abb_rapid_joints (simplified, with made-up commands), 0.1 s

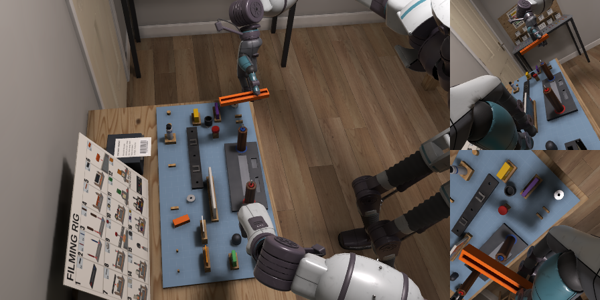R joints 103 71 -74 116 120 -70 121, 597 -176 208, -14 97 -21, 4 -20 -98, 9, tips 21 43 152, 33 72 154, 9 72 154. L joints 119 70 -90 101 129 -58 -58, 687 287 190, 5 -20 -98, -21 96 -21, 0, tips 21 -51 153, 34 -64 155, 9 -64 154. Torso joints 406. Base. Camera 828 760 1167, -9 -60 -79, -99 13 1
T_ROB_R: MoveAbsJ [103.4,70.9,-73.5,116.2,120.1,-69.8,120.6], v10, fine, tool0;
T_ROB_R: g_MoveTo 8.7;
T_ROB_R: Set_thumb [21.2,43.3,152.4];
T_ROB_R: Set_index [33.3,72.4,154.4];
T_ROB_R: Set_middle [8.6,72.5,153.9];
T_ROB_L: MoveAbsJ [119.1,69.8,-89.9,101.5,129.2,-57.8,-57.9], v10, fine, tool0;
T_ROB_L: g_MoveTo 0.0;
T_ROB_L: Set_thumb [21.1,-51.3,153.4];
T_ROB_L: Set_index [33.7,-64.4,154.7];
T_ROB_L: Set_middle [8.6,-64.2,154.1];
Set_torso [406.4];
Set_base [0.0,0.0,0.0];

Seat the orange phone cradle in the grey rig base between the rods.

T_ROB_R: MoveAbsJ [98.9,76.9,-72.8,119.8,124.6,-60.2,120.2], v300, fine, tool0;
T_ROB_R: g_MoveTo 0.0;
T_ROB_R: Set_thumb [22.6,63.3,145.4];
T_ROB_R: Set_index [31.5,61.2,150.4];
T_ROB_R: Set_middle [8.0,62.7,149.7];
T_ROB_L: MoveAbsJ [119.1,69.8,-89.9,101.4,129.1,-57.9,-57.9], v10, fine, tool0;
T_ROB_L: Set_thumb [21.3,-54.0,152.6];
T_ROB_L: Set_index [33.4,-63.3,154.3];
T_ROB_L: Set_middle [8.5,-63.0,153.5];
Set_base [0.1,0.0,0.0];
